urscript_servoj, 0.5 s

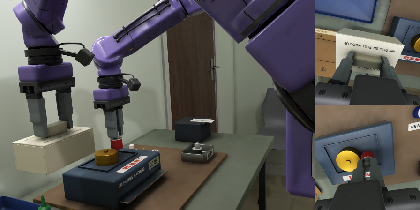R joints 131 -12 14 69 17 -72 40, 591 -81 948, 0 0 -100, 0 -100 0, 14. L joints 141 12 29 83 -6 -80 53, 558 151 1024, 0 0 -100, 3 -100 0, 55. Torso joints 712. Base. Camera 77 563 1154, 50 -85 -17, -87 -49 -7
servoj([2.2903, -0.2018, 0.2426, 1.2052, 0.2911, -1.2631, 0.6906]) # right
rq_move(216) # right
servoj([2.4623, 0.2068, 0.5021, 1.4470, -0.0961, -1.4002, 0.9233]) # left
rq_move(106) # left
set_torso([0.712])
set_base([0.000, 0.000, 0.0000])

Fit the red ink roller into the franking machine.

servoj([2.2708, -0.2097, 0.2351, 1.2173, 0.2751, -1.2130, 0.6752]) # right
rq_move(254) # right
servoj([2.4625, 0.2065, 0.5023, 1.4465, -0.0956, -1.4010, 0.9236]) # left
rq_move(133) # left
set_base([0.000, 0.000, 0.0001])
